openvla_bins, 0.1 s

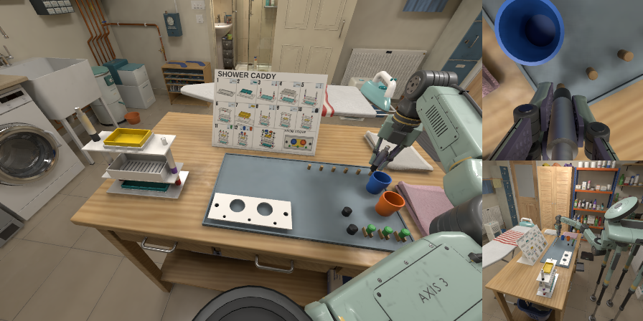R 451 2 616, 0 74 68, -78 -43 46, 17. Base. Head 8 42. Camera 492, 0 -74 -68

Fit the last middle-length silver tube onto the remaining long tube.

116 121 120 128 127 127 16 128 128 128 128 128
